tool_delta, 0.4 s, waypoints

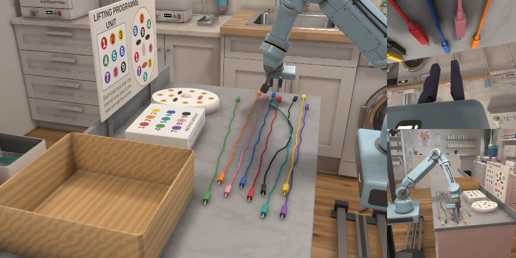R 287 502 1399, 13 84 53, -97 -1 24, 20. Base. Camera 554, 0 44 90, 100 0 0

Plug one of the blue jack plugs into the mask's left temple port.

R517501534503497504500 B500500500
